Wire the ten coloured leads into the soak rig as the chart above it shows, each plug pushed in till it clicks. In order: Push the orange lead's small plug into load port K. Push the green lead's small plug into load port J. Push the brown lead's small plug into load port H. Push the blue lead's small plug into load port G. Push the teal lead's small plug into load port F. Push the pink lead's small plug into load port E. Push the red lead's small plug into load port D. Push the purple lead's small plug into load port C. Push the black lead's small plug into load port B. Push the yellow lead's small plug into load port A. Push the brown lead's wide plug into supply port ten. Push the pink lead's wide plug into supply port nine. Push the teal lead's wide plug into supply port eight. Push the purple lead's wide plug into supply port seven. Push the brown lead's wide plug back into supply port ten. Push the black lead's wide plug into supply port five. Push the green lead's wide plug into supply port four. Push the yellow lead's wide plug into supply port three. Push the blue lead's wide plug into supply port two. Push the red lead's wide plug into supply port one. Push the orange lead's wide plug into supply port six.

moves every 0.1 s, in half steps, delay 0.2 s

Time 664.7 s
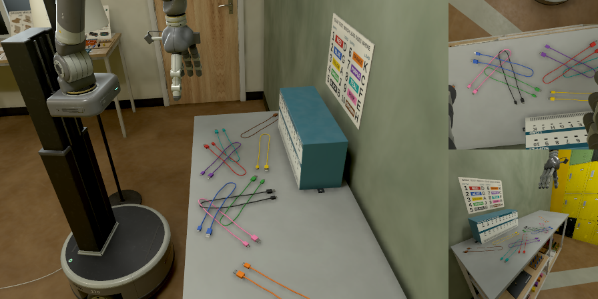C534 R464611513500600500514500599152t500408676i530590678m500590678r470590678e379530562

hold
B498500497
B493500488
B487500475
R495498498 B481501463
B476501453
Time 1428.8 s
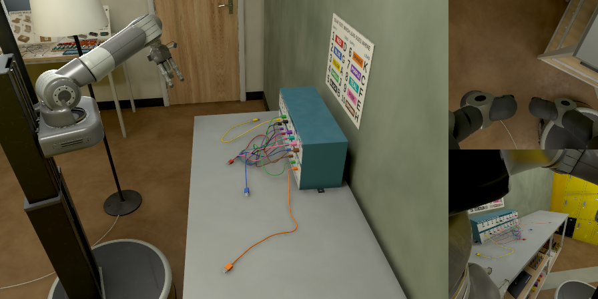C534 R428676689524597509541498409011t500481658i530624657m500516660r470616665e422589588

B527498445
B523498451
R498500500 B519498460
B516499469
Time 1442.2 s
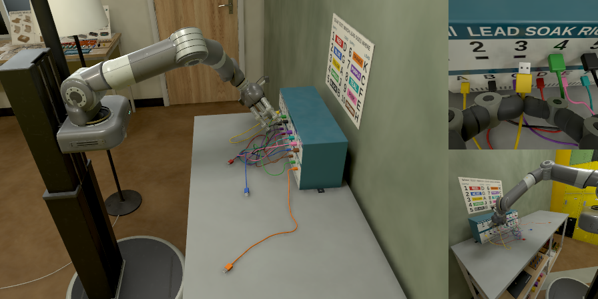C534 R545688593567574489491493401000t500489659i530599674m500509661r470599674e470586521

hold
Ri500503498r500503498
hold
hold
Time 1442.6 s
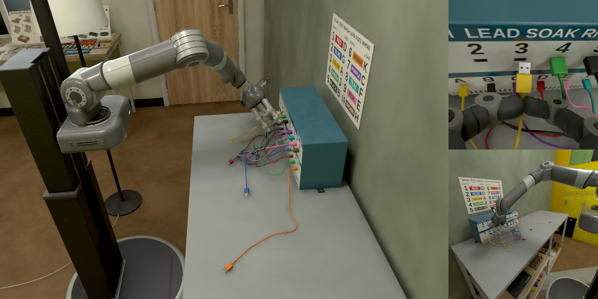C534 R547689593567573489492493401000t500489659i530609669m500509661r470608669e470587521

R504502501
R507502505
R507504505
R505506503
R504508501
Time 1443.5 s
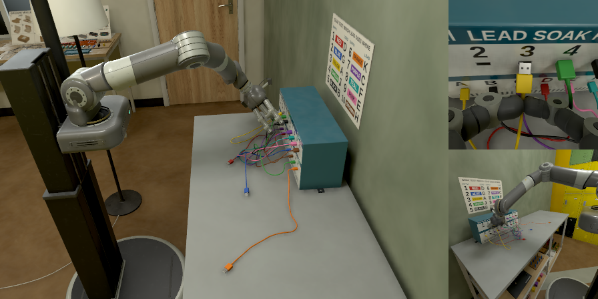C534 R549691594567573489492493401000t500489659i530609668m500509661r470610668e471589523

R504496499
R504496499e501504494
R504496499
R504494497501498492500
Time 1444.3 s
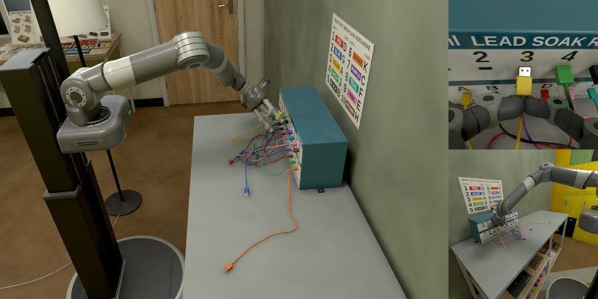C534 R549689594574567492494494400000t500489659i530609668m500509661r470610668e471589522

R505488495502494475500e503510491
R507486495502492475500e504514487
R509486494502494477500
R508492497501496486500
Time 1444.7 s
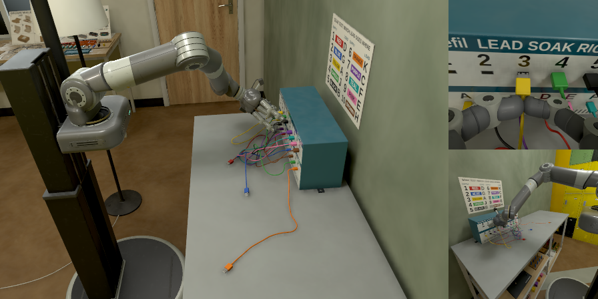C534 R549687594585553497499496400000t500489658i530609668m500509661r470610668e471589520

hold
hold
hold
hold
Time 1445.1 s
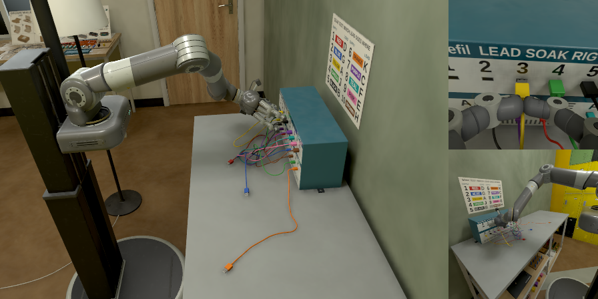C534 R550685593589545499501497400000t500488658i530609668m500509661r470610668e472591519

hold
R508498499
R510498498
R514500497
R516500497
R515500495
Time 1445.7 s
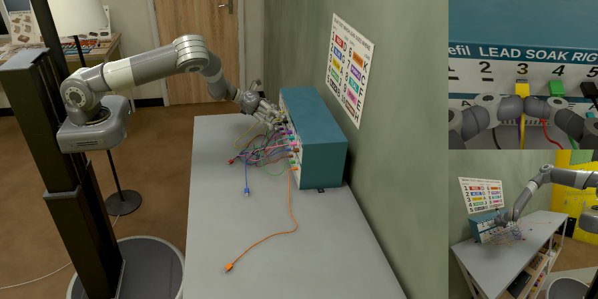C534 R550685593589545499501497400000t500488658i530609668m500509661r470610668e471591519

R519500494
R521500494
R523500494
R523500494
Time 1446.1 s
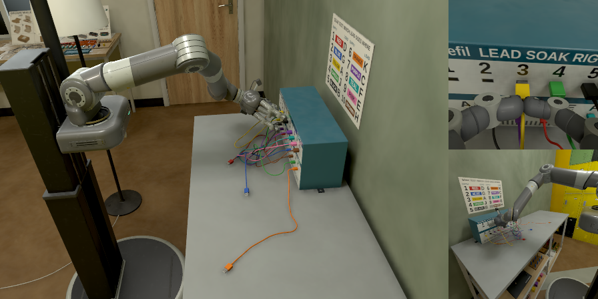C534 R551685593589545500501497400000t500488658i530609668m500509660r470610668e471591519

R525500493
hold
hold
hold
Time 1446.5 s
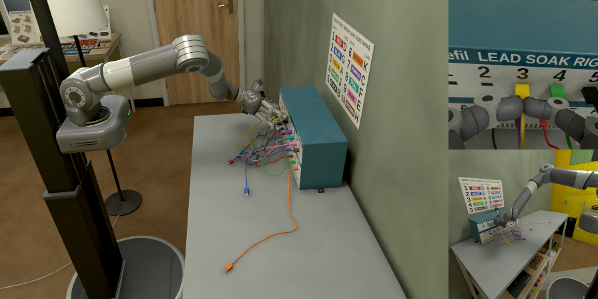C534 R552685593589545500501497400000t500488657i530609668m500509660r470610668e472591519

R513500494
R507500495i500501500r500501500
R503502495t500501500i500505497m500498499r500504497
R499502496t500497500i500510493m500504500r500510493
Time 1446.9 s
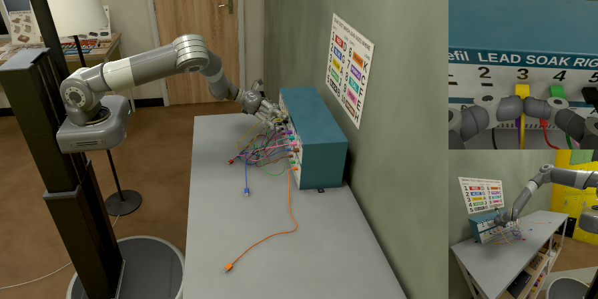C534 R552685593589545500501497400000t500488658i530610668m500509660r470610668e471591519

R497502496t500494500i500513490m500508500r500513490
R491500498t500493500m500509500r500512490
R477492498498500502500t500494500m500509501r500508492
R465482498499500504500t500497500i500502498m500508501
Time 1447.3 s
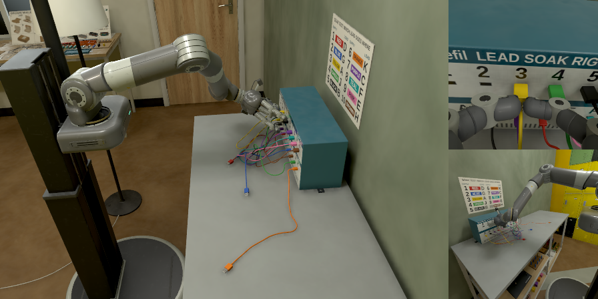C534 R552685593589545499501497400003t500484658i530622660m500511659r470621661e472591519

R455468500500500510500t500499500m500504501r500503498e485460486
R455456498500502520500m500499500e478446482
R463452497501504528500i500502498r500500501
R473450499504506534500r500498502
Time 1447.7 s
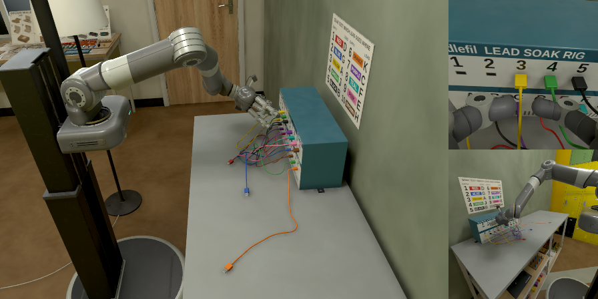C534 R543680593586550499501497400015t500480658i530623659m500519660r470627654e470585518

R482452499507508537500
R485454497511508537500e477462472
R486462490516510532500
R488472480519514527500t500501500
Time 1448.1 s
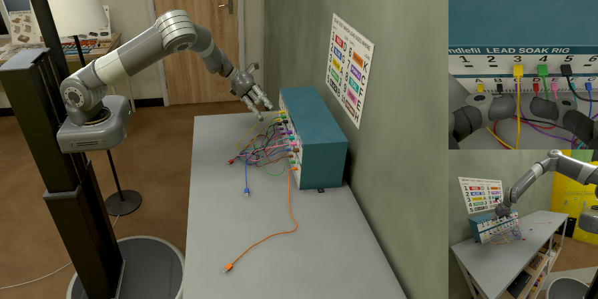C534 R537670592572570498496500400013t500480658i530623659m500517660r470624658e463572513

R489482472524518518500
R488492466527522513500
R486500458528522507500e481498442
R488506455527522503500
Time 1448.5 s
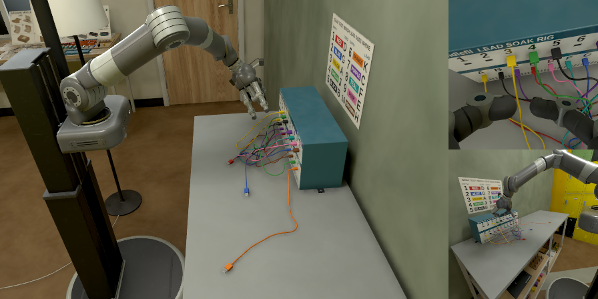C534 R534665587559581502483515403013t500481658i530623659m500517660r470623659e459567505

R488510455528524499500
R488512455526524495500
R486514454524526496500e481506453
R485518450522528496500e484510454
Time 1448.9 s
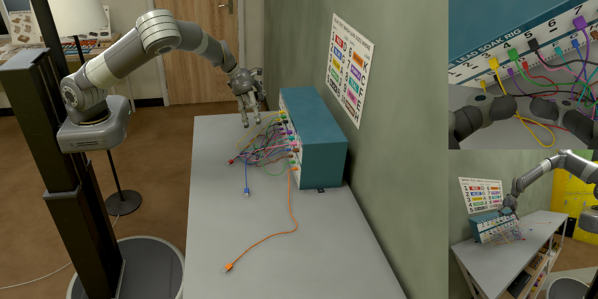C534 R531666577559580509466535413012t500481658i530623659m500517660r470623659e454566492

R486522448520530496500e487510462
R484522448517530495500e488510468
R482526446513532496500e491510475
R483528442510534498500e495508483
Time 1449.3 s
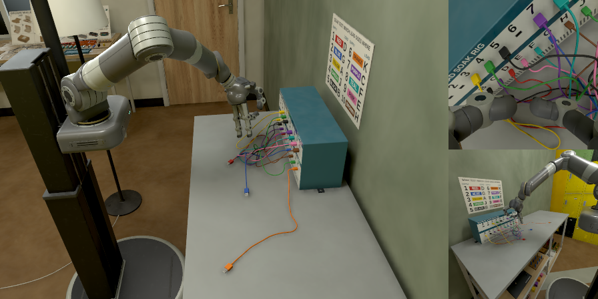C534 R528670566564577509450549429012t500481658i530623659m500517660r470623659e450567483

R485530442508536501500e498506490
R485532442507536503500e502504498
R484534444503534506500e505502503
R484534444501534508500e508502509
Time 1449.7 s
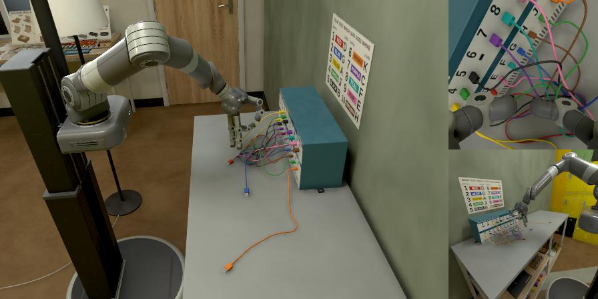C534 R525676555566576500436555446012t500481658i530623659m500517660r470623659e449570478

R486538446500534512500e508502511
R486538448499534516500e510504512
R486538448498532521500e510506510
R489536451498530523500e511512506
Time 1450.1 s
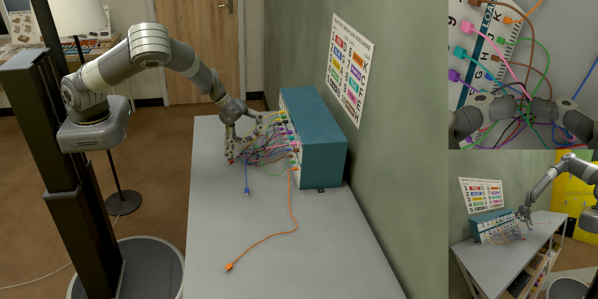C534 R521685540557580484420551469012t500481658i530623659m500517660r470623659e450570478

R492536455500526524500
R492536457501524526500
R492538459501524528500
R493540463503524528500
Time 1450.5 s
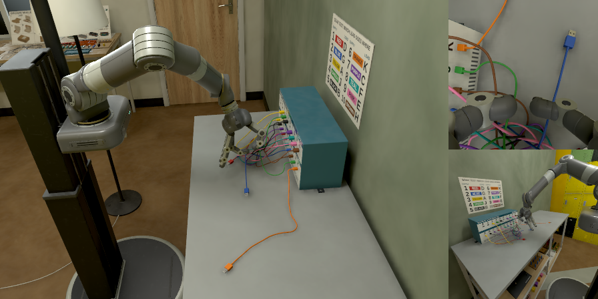C534 R518693529537589473407535488012t500481658i530623659m500517660r470623659e452573479

R495544462505524528500e517542491
R496550464505522528500e518552489
R494556469505522526500e521556494
R498558478506520521500e520554496
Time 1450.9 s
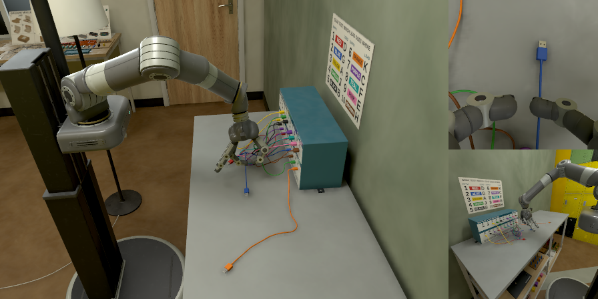C534 R516703521512595471401515506012t500481658i530623659m500517660r470623659e455580478

R499552486505514515500e518548501
R499542492504508509500e512538500
R500522498503504504500
hold
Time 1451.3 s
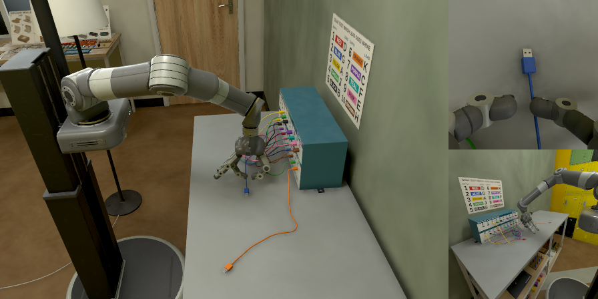C534 R515715516494596474402499519012t500481658i530623659m500517660r470623659e459592478

R500500500
hold
hold
hold
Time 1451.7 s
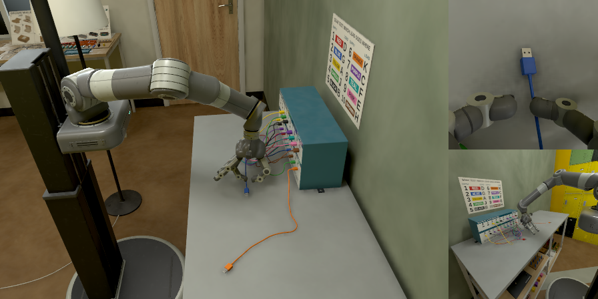C534 R515717516493597475402498520012t500481658i530623659m500517660r470623659e460594477

R495498495510494498500t500501499i500502498m500498499r500501498
R490498488520486496500t500504498i500499500m500494497r500499501
R489498482522484496500t500501499i500502498m500497499r500502498
R489500486524484496500t500504498i500500499m500494497r500501499
R490502490524484496500t500500501i500505495m500500501r500503497e453526433
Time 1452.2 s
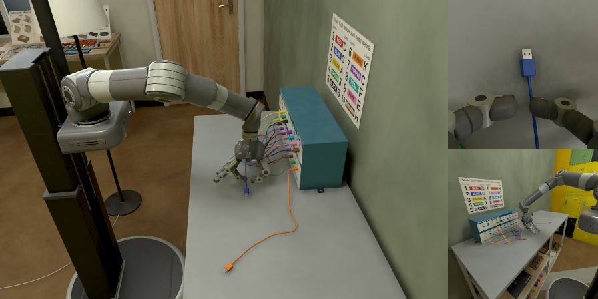C534 R514717515495598482401498515009t500482657i530621660m500515659r470621660e457594471

R492502487522486496500t500503499i500502498m500496499r500501499e454528439
R494508487514492497500t500499502i500507494m500503503r500505496e468524459
R498516490t500499501m500503502
R500516498i500505496
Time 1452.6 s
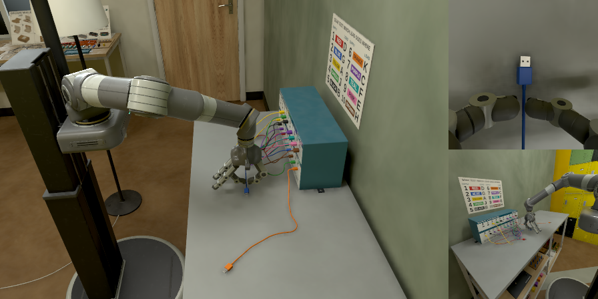C534 R512717513499600498400500503004t500484657i530618663m500512658r470620661e447599458

R500512500t500504500i500503497m500496500
R500506498t500505500m500495500
Rt500505500m500495500
Rt500504500m500496500
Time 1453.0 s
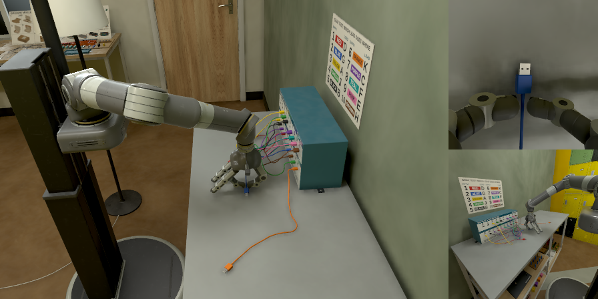C534 R511720511500600500400500502006t500484658i530623658m500513660r470624657e446602456

R500498500t500504500m500495500
R500492500t500499500m500499500
R500486500496500501500t500506496i500496503m500490494r500497502
R498484502478500500500t500512492i500493506m500481487r500494505
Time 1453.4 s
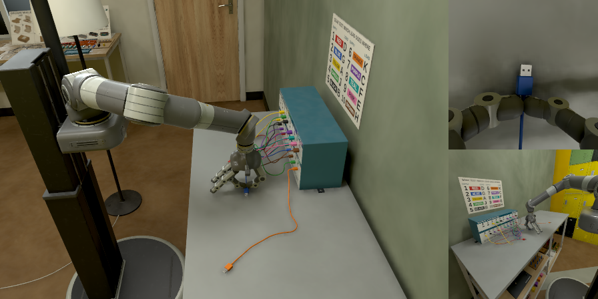C534 R511720511500600500400500502000t500488658i530625657m500509661r470625657e446602456

R499482506460500501500t500516490i500493506m500476483r500493506e555450579
R501486508468500502500t500514491i500492506m500478485r500492506
Rt500515489i500492506m500475482r500492506
Rt500514490i500492506m500477484r500492506
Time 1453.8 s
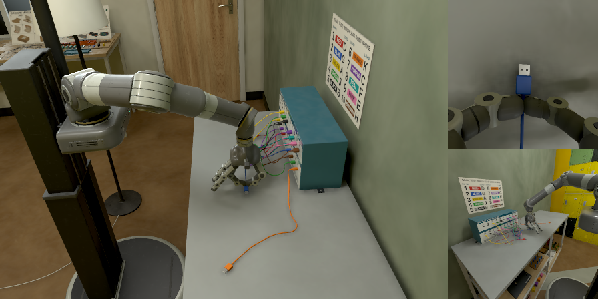C534 R511717511500599485400500502000t500489658i530619661m500509661r470620661e452595465

Rt500511493i500492505m500482488r500492505
Rt500507495i500492505m500487492r500492505
Ri500492505r500492505
R500500502i500492505r500492505
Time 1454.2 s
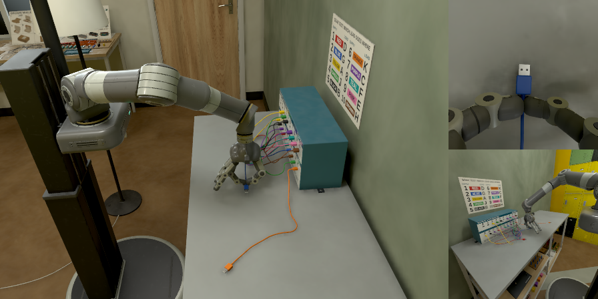C534 R511716511499598479400500502000t500489659i530610668m500509661r470610668e454593468

Ri500492504r500492504
R499500504
hold
Ri500497501r500497501
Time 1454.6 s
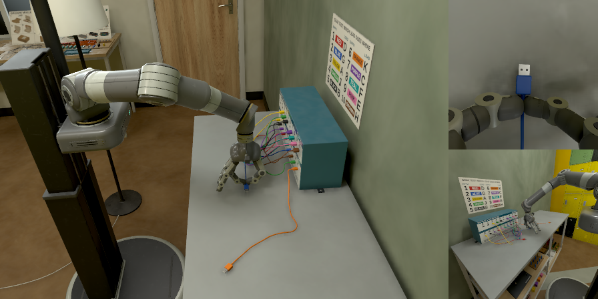C534 R512716512499598479400500502000t500489659i530600674m500509661r470600674e454593468

hold
R500488502499498496500
R499466504496494491500
R498446513495488485500e482454499
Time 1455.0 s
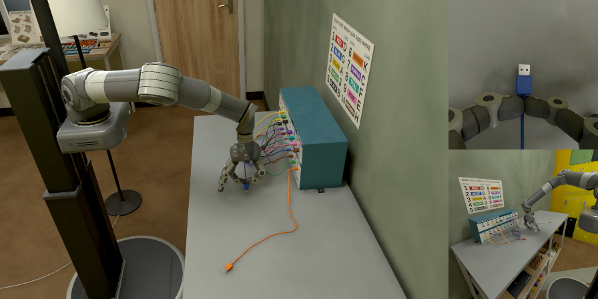C534 R511716512500598479400500502000t500489659i530595676m500509661r470595676e454593468

R499438527494482479500e480448504
R503440536493480475500e484448511
R504446546493480473500e489454516
R503454550495480472500e491462518
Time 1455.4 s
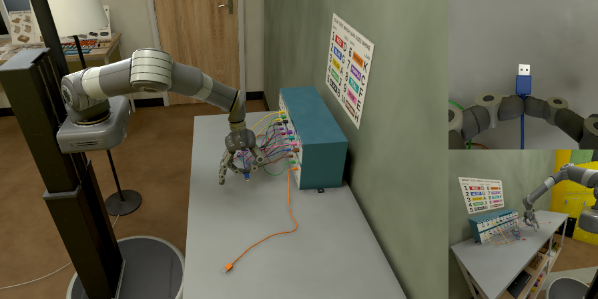C534 R512704516516596476401514491000t500489659i530595676m500509661r470595676e450584468

R504460554497478472500e495470517
R504464558497478472500e499476514
R505464562499478472500e503486518
R506466568499476474500t500508494m500486491e508490519
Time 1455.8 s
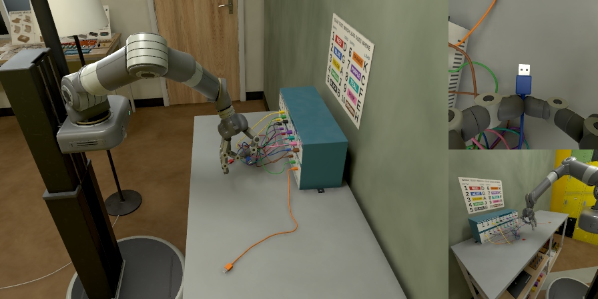C534 R513694528539589477409534475000t500489659i530595676m500509661r470595676e448575472

R507464572498474476500e512494522
R510464577498472478500t500508495m500487492e514498524
R511466583496470480500e517500527
R511466585493470485500m500486491e518500533
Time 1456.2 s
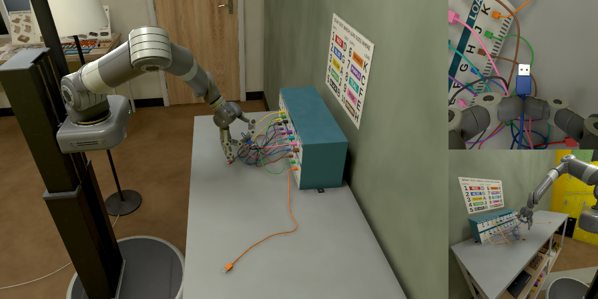C534 R515686544559579486424550458000t500489658i530595676m500509661r470595676e450572477

R512468587490468490500t500510494m500483490e519498539
R514472587488468492500t500511493m500481488e520496543
R514476587485468495500t500513492m500479486e521496549
R513478583481470497500t500515490m500477484e520494555
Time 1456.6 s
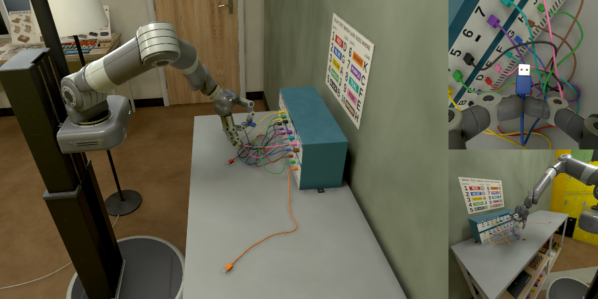C534 R518678563569572497442553438000t500489659i530595676m500509661r470595676e454572484

R510482579478472500500t500516489m500475482e519494562
R510486575476474500500e518496566
R511490569474478503500e517498570
R512494565472480503500e517500570
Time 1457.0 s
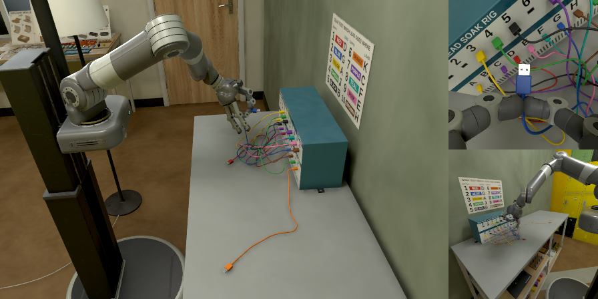C534 R521674582570571501459542419000t500489659i530595676m500509661r470595676e459571497

R511496561472480501500e517506570
R512500557472480501500e514512569
R518506552471482499500e514518567
R528514542471482497500e515526560
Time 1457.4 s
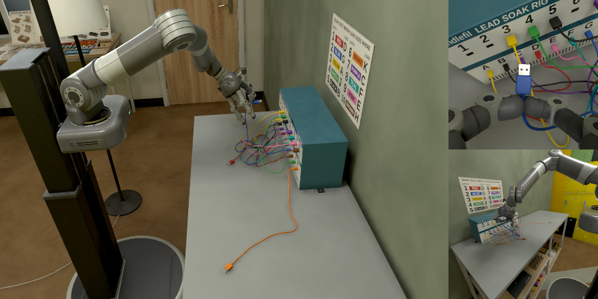C534 R524673596570572496472522407000t500489659i530595676m500509661r470595676e463571513

R542524531473482497500e519536547
R550532519477484498500e520544533
R552538509483488497500e518546521
R545538502489490496500
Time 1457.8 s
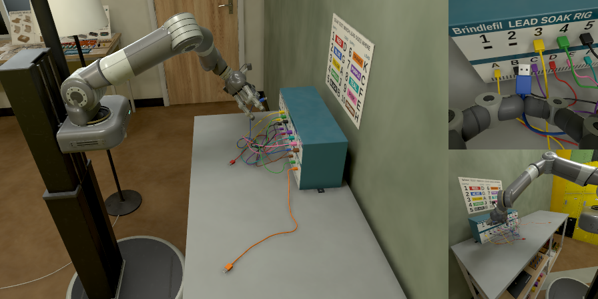C534 R531677604571569490486501401000t500489659i530595676m500509661r470595676e466577526

R536532499495494497500
R524520500498498498500
R510508500
Rt500515490i500499500m500476483r500499500
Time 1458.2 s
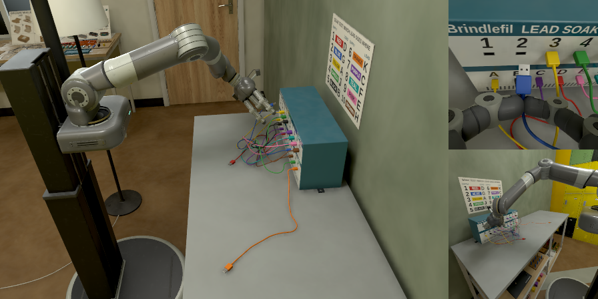C534 R541685605573567489491493401000t500489659i530595676m500509661r470595676e470586530

Rt500511493i500497501m500481488r500497501
Rt500508495i500497501m500486492r500497502
Ri500499501r500499501
Ri500501500
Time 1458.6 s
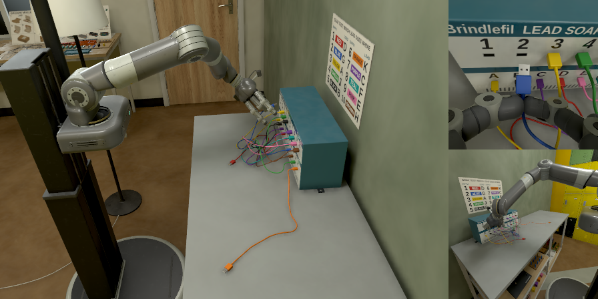C534 R541685605573567489491493401000t500489659i530593677m500509661r470593677e470587531

R500498498r500501499
hold
R500500498
hold
hold
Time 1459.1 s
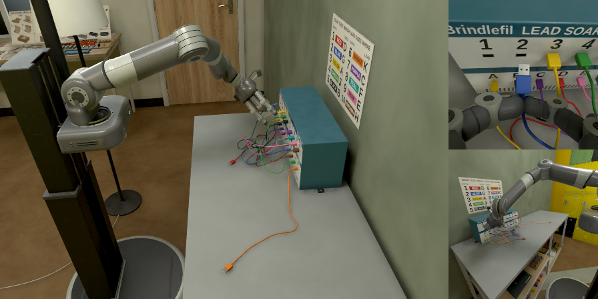C534 R541685605573567489491493401000t500489659i530593677m500508662r470593677e470587531

R506504499t500507495i500501499m500488492r500501500
R512510498t500506496m500490494
R516512497t500505497m500492495
R516512497t500504497i500503499m500493496r500502499
R513510496t500504498i500506498m500494497r500506497
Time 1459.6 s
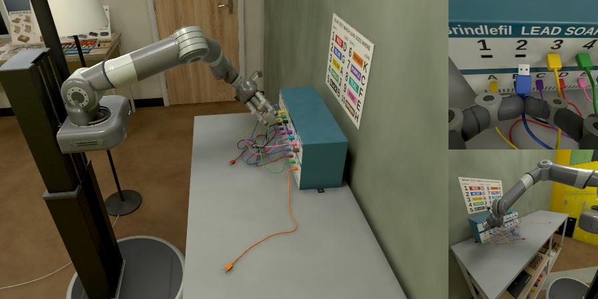C534 R543686604573567489491493401000t500489659i530593676m500509662r470594676e470588531

R509510496t500503498i500509496r500509496
R508508499i500509495m500495497r500510495
R506506499i500508495r500508495
R504502499i500507496r500506496
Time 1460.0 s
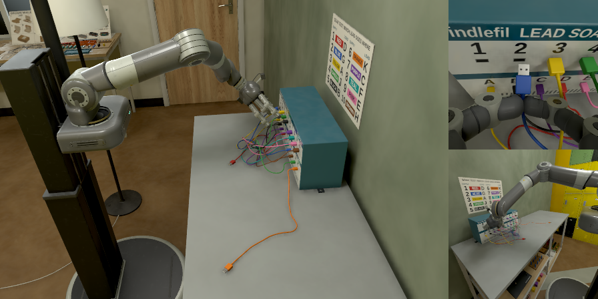C534 R546689604573567489491493401000t500489659i530600674m500508662r470599674e471590531

hold
Rr500504498
hold
hold
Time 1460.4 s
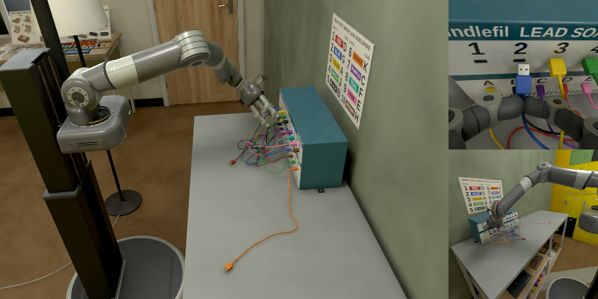C534 R546689604573567489491493401000t500489659i530609669m500508662r470608669e471591531

R504498501500498500500e503508495
R507496505
R507500505
R505506505
R503508504
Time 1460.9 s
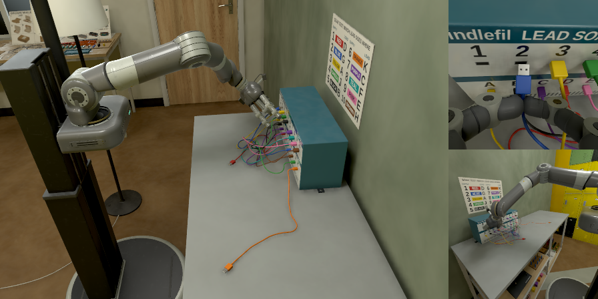C534 R547689604573567489492493401000t500489659i530609668m500508662r470610668e472592531

R504506501
hold
R504498499
R504496501
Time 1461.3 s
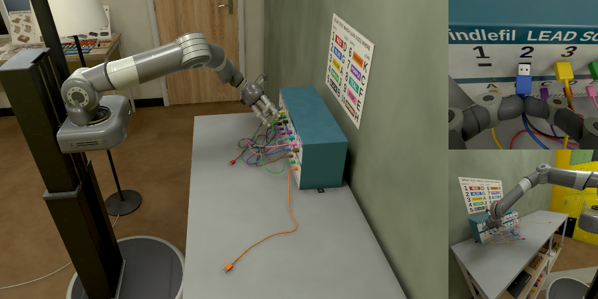C534 R548690605573567489492493401000t500489659i530609668m500509662r470610668e472593532

R504496499500500498500
R502494500501496492500
R502492498501494486500
R503490495503494483500
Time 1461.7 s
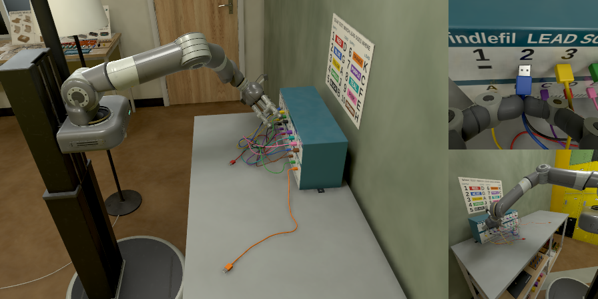C534 R549690605573567489492493401000t500489659i530609668m500509662r470610668e472593532

R503488495501494482500
R505488495501492482500
R507488495501492482500
R509486494501494482500
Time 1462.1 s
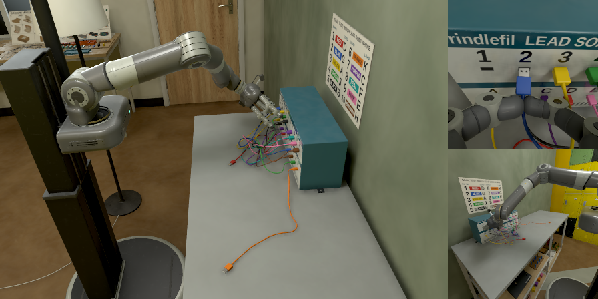C534 R548688605581558494496495400000t500489659i530609668m500509662r470610668e472592531

R511486496501494482500
Re503508491
R506496497501498496500
hold
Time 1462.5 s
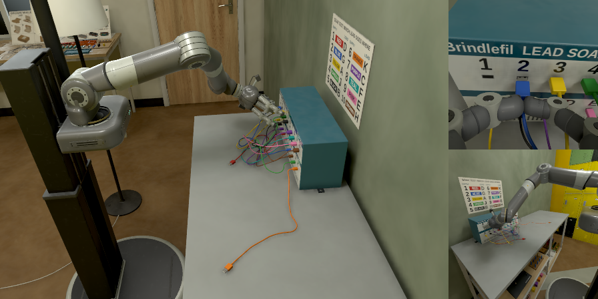C534 R549685604588547498500497400000t500489659i530609668m500509661r470611668e472592529

hold
R508498499
R512498498
R514498497
